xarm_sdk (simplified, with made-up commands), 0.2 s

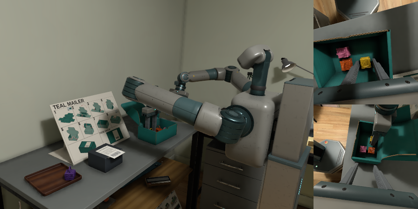R 605 -145 893, -1 44 -90, 100 2 0, 59. L 629 37 811, 0 0 -100, -3 100 0, 50. Camera -251 1096 1369, 60 -75 -27, -77 -63 5
right.set_servo_cartesian([604.9, -145.4, 892.7, 180.0, -25.8, 91.4])
right.set_gripper_position(390)
left.set_servo_cartesian([628.7, 36.8, 811.2, 179.9, 0.0, -178.3])
left.set_gripper_position(335)

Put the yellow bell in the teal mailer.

right.set_servo_cartesian([605.0, -145.2, 892.9, 180.0, -25.7, 91.4])
left.set_servo_cartesian([629.0, 37.1, 814.0, 180.0, 0.2, -178.3])
